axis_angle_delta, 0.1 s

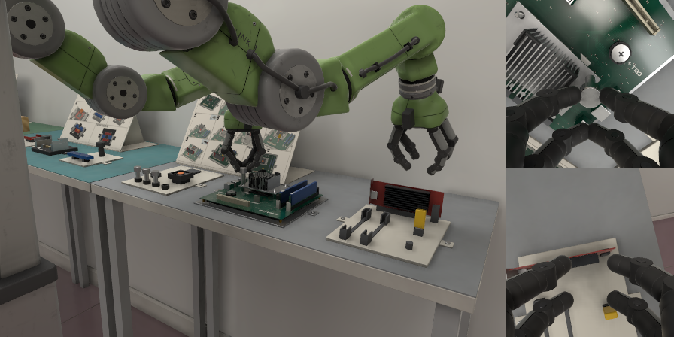R 569 -337 1020, 42 -7 -90, -17 -99 0, 30, tips 18 -23 147, 18 23 147, -18 23 147, -18 -23 147. L 524 72 958, 5 4 -100, -68 73 0, 13, tips 19 15 146, 18 -15 146, -18 -6 146, -18 4 147. Base. Camera -232 -488 1192, 79 56 -25, 58 -82 1

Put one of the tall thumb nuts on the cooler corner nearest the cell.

right position: 0.0 0.0 0.0; gripper: 3.0; thumb: 0.0 -0.1 0.0; index: 0.0 0.1 0.0; middle: 0.0 0.0 0.0; ring: 0.0 0.0 0.0
left position: 0.5 -0.7 0.0; rotation: 0.00 -0.01 -1.00 30.3; gripper: 0.0; thumb: 0.0 -2.1 -1.0; index: 0.0 2.9 -1.5; middle: 0.0 3.1 -2.0; ring: 0.0 -3.1 -2.0
base: 0.0 0.0 0.0
